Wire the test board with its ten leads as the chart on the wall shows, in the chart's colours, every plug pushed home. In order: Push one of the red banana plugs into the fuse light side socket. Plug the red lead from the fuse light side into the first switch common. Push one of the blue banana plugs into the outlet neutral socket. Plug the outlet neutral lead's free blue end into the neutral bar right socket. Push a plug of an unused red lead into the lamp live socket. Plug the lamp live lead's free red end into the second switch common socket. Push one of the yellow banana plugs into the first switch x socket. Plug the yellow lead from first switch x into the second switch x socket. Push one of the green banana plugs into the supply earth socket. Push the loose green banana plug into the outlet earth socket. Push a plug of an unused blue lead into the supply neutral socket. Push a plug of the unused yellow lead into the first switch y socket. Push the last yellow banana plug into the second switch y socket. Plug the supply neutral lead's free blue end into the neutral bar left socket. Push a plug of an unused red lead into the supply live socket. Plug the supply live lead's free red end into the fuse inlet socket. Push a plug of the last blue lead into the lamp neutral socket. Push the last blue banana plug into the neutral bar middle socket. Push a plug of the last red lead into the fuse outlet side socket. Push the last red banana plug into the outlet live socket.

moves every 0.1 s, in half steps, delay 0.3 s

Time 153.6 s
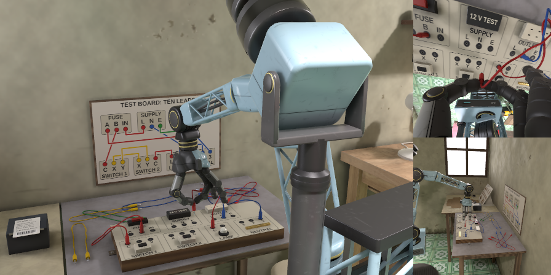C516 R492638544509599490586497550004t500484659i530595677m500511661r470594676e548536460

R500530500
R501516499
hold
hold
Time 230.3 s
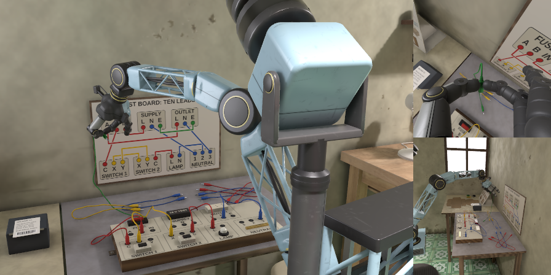C516 R409587597454577543559490580004t500484658i530595677m500511661r470594676e528551494

R500402500515500516500t500508495i500499500m500487492
R500402500514500515500t500505497m500492495r500499501
R500404500514500515500e513492490
R500404500515500516500e513492490
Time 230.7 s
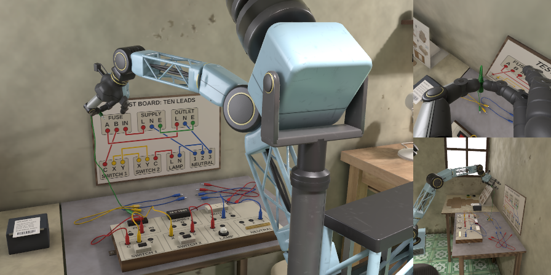C516 R408567598446566551560488579004t500484658i530594677m500511661r470594676e531548490

R501406501515502516500e510492490
R500418500512502513500
R500436500510500510500
R500464500t500506497i500501500m500491495r500501499
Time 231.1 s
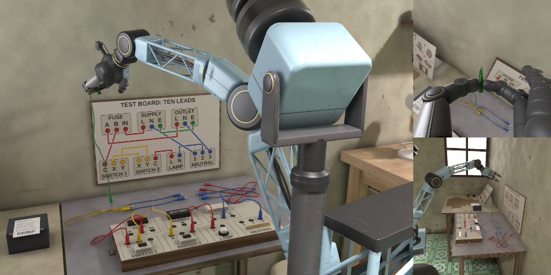C516 R408550598441557557561487578004t500484658i530594677m500511661r470594677e533547489

Rt500505497m500492495
hold
R500502500501500501500
hold
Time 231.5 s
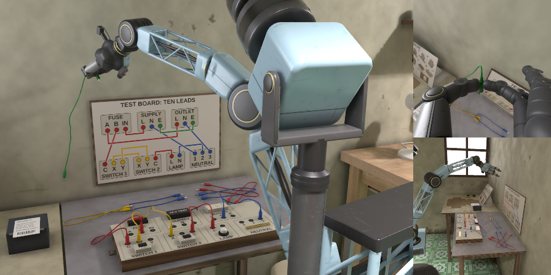C516 R407539598438551560562486577004t500484658i530595676m500511661r470594676e533547488

hold
hold
hold
hold
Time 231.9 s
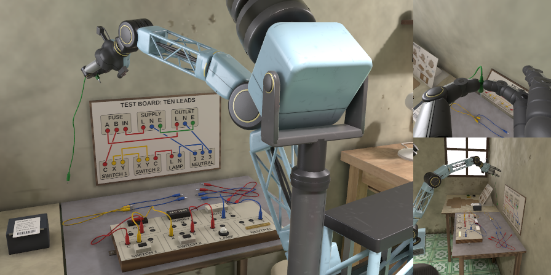C516 R407539598437550560562486577004t500484658i530595677m500511661r470594676e533546487

hold
hold
hold
hold
